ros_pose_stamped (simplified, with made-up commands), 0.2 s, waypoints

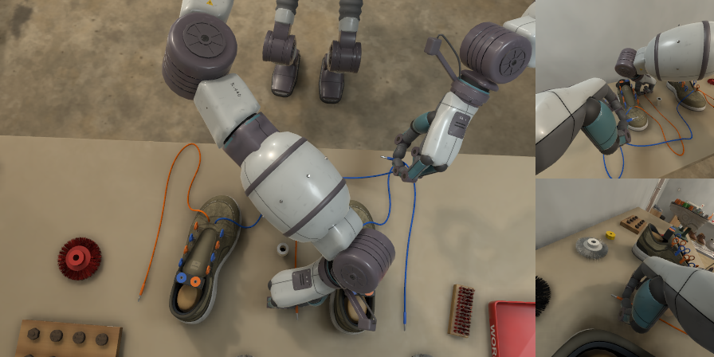R 951 44 0, 15 7 -99, 19 -98 -4, 0, tips 25 47 133, 28 66 136, 9 55 79. L 670 192 148, 17 -44 -88, -99 -9 -14, 0, tips 24 -48 133, 28 -66 136, 8 -56 79. Base. Camera 980 5 1023, -27 -6 -96, -16 99 -1
right_pose: {position: {x: 0.9506, y: 0.0439, z: 0.0002}, orientation: {x: -0.992, y: -0.095, z: -0.079, w: 0.026}}
right_gripper: {position: 0.0000}
right_thumb: {thumb_x: 0.0250, thumb_y: 0.0473, thumb_z: 0.1333}
right_index: {index_x: 0.0284, index_y: 0.0660, index_z: 0.1356}
right_middle: {middle_x: 0.0086, middle_y: 0.0554, middle_z: 0.0790}
left_pose: {position: {x: 0.6697, y: 0.1917, z: 0.1481}, orientation: {x: 0.706, y: -0.664, z: 0.221, w: 0.107}}
left_gripper: {position: 0.0000}
left_thumb: {thumb_x: 0.0240, thumb_y: -0.0475, thumb_z: 0.1333}
left_index: {index_x: 0.0277, index_y: -0.0660, index_z: 0.1359}
left_middle: {middle_x: 0.0085, middle_y: -0.0555, middle_z: 0.0786}
base: {forward: 0.0000, left: 0.0000, turn_left: 0.000}

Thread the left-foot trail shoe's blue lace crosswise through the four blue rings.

right_pose: {position: {x: 0.9506, y: 0.0440, z: 0.0005}, orientation: {x: -0.992, y: -0.095, z: -0.080, w: 0.026}}
right_thumb: {thumb_x: 0.0273, thumb_y: 0.0548, thumb_z: 0.1297}
right_index: {index_x: 0.0296, index_y: 0.0585, index_z: 0.1314}
right_middle: {middle_x: 0.0086, middle_y: 0.0554, middle_z: 0.0795}
left_pose: {position: {x: 0.6697, y: 0.1917, z: 0.1482}, orientation: {x: 0.706, y: -0.665, z: 0.221, w: 0.107}}
left_thumb: {thumb_x: 0.0250, thumb_y: -0.0516, thumb_z: 0.1312}
left_index: {index_x: 0.0285, index_y: -0.0614, index_z: 0.1337}
left_middle: {middle_x: 0.0085, middle_y: -0.0556, middle_z: 0.0786}
